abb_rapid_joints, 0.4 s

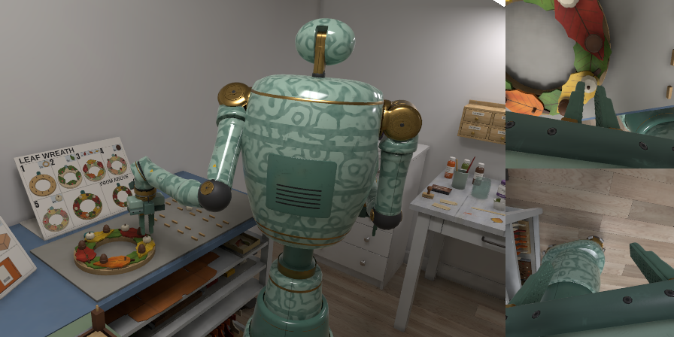R joints 5 4 -12 95 44 -118 52, 362 -196 789, 0 0 -100, 0 -100 0, 110. L joints -45 -8 74 119 82 -115 16, -82 494 881, 0 0 -100, 68 -73 0, 16. Torso joints 427. Base. Camera -1131 -106 1530, 92 22 -33, 25 -97 6
T_ROB_R: MoveAbsJ [4.9,3.5,-11.8,95.2,43.5,-118.1,51.9], vmax, fine, tool0;
T_ROB_R: g_MoveTo 110.0;
T_ROB_L: MoveAbsJ [-44.8,-8.2,74.2,118.8,81.9,-114.6,16.3], vmax, fine, tool0;
T_ROB_L: g_MoveTo 15.9;
Set_torso [427.2];
Set_base [0.0,0.0,0.0];

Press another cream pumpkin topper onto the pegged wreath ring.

T_ROB_R: MoveAbsJ [4.9,3.6,-11.8,95.1,43.5,-117.8,51.8], vmax, fine, tool0;
T_ROB_L: MoveAbsJ [-43.2,3.7,67.4,121.6,86.9,-123.1,36.3], vmax, fine, tool0;
Set_base [0.1,-0.1,0.0];
